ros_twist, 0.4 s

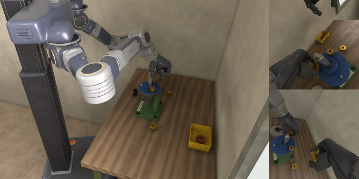R 464 -174 307, 0 0 -100, 95 31 0, 17, tips 14 24 125, 15 70 126, 7 43 74, -10 41 66, -22 40 60. L 497 -5 195, 0 0 -100, -77 64 0, 8, tips 14 -31 124, 15 -65 125, 6 -45 63, -10 -43 56, -22 -42 51. Base. Camera 248 -970 821, 11 81 -58, 99 -12 2

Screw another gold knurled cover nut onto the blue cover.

right_twist: {linear: {x: 0.000, y: 0.000, z: 0.000}, angular: {x: 0.00, y: 0.00, z: 0.00}}
right_gripper: {position: 0.017}
right_thumb: {thumb_x: 0.000, thumb_y: 0.000, thumb_z: 0.000}
right_index: {index_x: 0.000, index_y: 0.000, index_z: 0.000}
right_middle: {middle_x: 0.000, middle_y: 0.000, middle_z: 0.000}
right_ring: {ring_x: 0.000, ring_y: 0.000, ring_z: 0.000}
right_little: {little_x: 0.000, little_y: 0.000, little_z: 0.000}
left_twist: {linear: {x: 0.000, y: 0.000, z: 0.013}, angular: {x: 0.00, y: 0.00, z: 0.00}}
left_gripper: {position: 0.000}
left_thumb: {thumb_x: 0.000, thumb_y: 0.000, thumb_z: 0.000}
left_index: {index_x: 0.000, index_y: 0.000, index_z: 0.000}
left_middle: {middle_x: 0.000, middle_y: 0.000, middle_z: 0.000}
left_ring: {ring_x: 0.000, ring_y: 0.000, ring_z: 0.000}
left_little: {little_x: 0.000, little_y: 0.000, little_z: 0.000}
cmd_vel: {linear: {x: 0.000, y: 0.000}, angular: {z: 0.000}}
